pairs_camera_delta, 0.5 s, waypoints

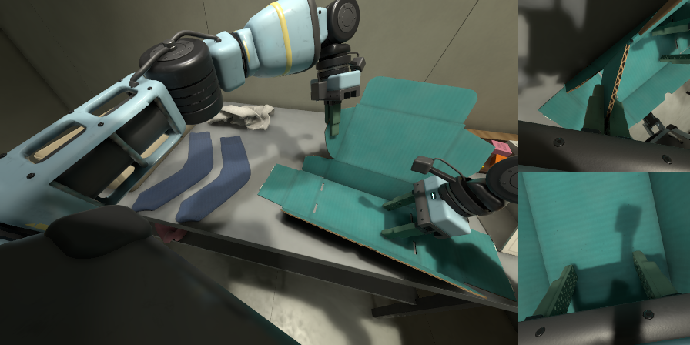R 309 110 407, -35 50 80, 46 -65 61, 69. L 184 -106 431, 18 89 43, 26 38 -89, 3. Base. Head 30 47. Camera 1190, 0 -68 -73

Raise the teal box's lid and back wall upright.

R: position x=+0 y=+10 z=+10 rotation rx=-0.4 ry=+0.2 rz=+0.0 grip=+1 | L: position x=-2 y=+5 z=-3 rotation rx=-4.0 ry=-1.5 rz=+1.4 grip=-2 | base forward=+0 left=+0 turn_left=+0.0
